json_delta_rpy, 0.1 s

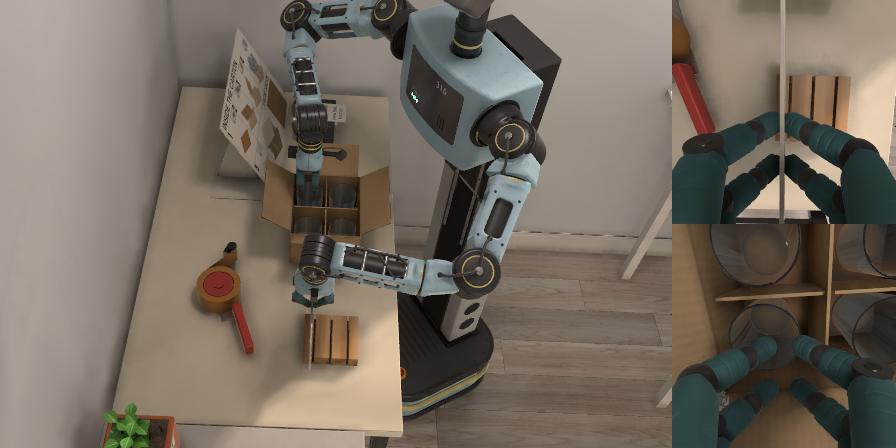R 326 -170 153, 1 1 -100, 53 85 1, 10, tips 18 -13 131, 19 13 131, -19 13 131, -19 -12 130. L 493 176 207, -11 -22 -97, -88 48 -1, 0, tips 18 5 130, 19 -8 131, -19 -8 131, -19 6 130. Base. Camera 980 1014 1609, -34 -54 -77, -88 48 6

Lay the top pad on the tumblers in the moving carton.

{"right": {"position": {"x": 2.6, "y": -11.2, "z": 9.2}, "rotation": {"roll": 2.8, "pitch": -1.1, "yaw": -4.9}, "grip": 0.10, "thumb": {"thumb_x": 1.0, "thumb_y": -0.4, "thumb_z": 0.0}, "middle": {"middle_x": 0.0, "middle_y": 1.0, "middle_z": 0.0}, "ring": {"ring_x": 0.0, "ring_y": -1.0, "ring_z": 0.0}}, "left": {"position": {"x": -3.4, "y": -5.4, "z": 11.6}, "rotation": {"roll": 2.7, "pitch": -5.3, "yaw": 0.7}}}
